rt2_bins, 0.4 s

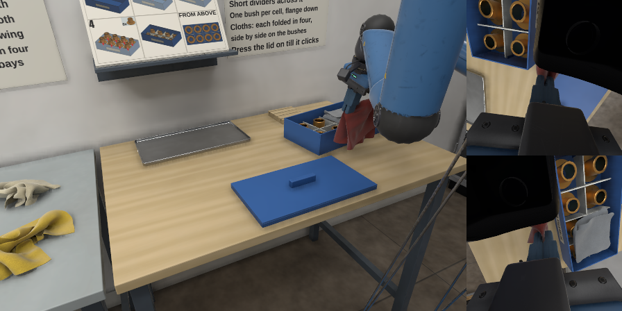R 445 -74 181, 27 13 -95, 95 10 28, 5. L 434 34 182, 28 0 -96, -95 -10 -28, 3. Base. Camera -256 649 500, 83 -30 -47, -36 -93 -5

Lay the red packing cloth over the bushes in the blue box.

0 135 129 125 128 132 128 255 136 129 125 129 130 128 255 128 128 128
